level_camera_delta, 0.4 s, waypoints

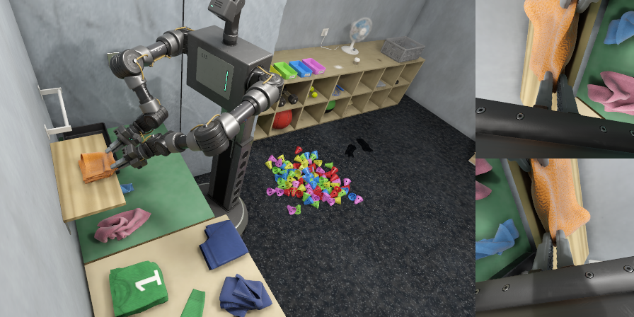R -423 972 967, -69 49 -53, -44 -87 -24, 7. L -375 972 878, -82 50 -28, 44 86 24, 9. Base. Camera 2058, 10 69 72, 99 -15 0

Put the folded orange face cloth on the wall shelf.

R485501493500500501498 L486501493499500502496 B500500500
